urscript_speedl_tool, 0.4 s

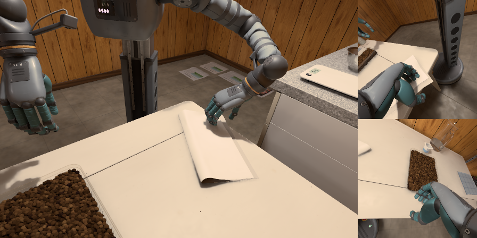R -262 304 391, 3 98 22, 26 20 -94, 36, tips 15 22 124, 21 73 125, 4 72 125, -12 73 122, -28 75 109. L 166 414 584, 4 99 17, 100 -5 4, 47, tips 15 -17 124, 21 -80 125, 4 -79 124, -12 -79 121, -27 -79 109. Camera 1192, 3 60 80, 100 -6 0

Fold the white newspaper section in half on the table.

speedl(in_tool([0.000, 0.000, 0.000, 0.00, 0.00, 0.00]), a=5) # right
rq_move(161) # right
set_thumb([0.000, 0.000, 0.000]) # right
set_index([0.000, 0.000, 0.000]) # right
set_middle([0.000, 0.000, 0.000]) # right
set_ring([0.000, 0.000, 0.000]) # right
set_little([0.000, 0.000, 0.000]) # right
speedl(in_tool([0.001, 0.004, 0.001, 0.01, 0.00, 0.00]), a=5) # left
rq_move(132) # left
set_thumb([0.000, 0.000, 0.000]) # left
set_index([0.000, 0.005, 0.000]) # left
set_middle([-0.001, 0.004, 0.003]) # left
set_ring([-0.002, 0.002, 0.002]) # left
set_little([0.000, 0.000, 0.000]) # left
